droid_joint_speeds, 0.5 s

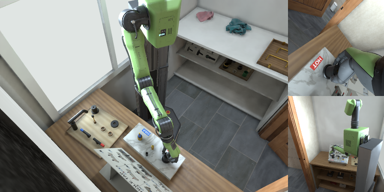R joints 22 -1 73 -66 -37, 586 -162 139, -2 -34 -94, 85 49 -20, 31, tips 14 22 124, 24 69 125, 6 69 125, -11 43 56. Torso joints 932. Camera 915 -378 1160, -59 18 -79, 33 94 -3

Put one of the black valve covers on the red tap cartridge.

[0.09, 0.06, -0.22, 0.03, 0.74, 0.83, 0.001, -0.002, 0.000, 0.000, 0.002, -0.001, -0.002, 0.002, 0.001, 0.000, 0.000, 0.000, 0.000]
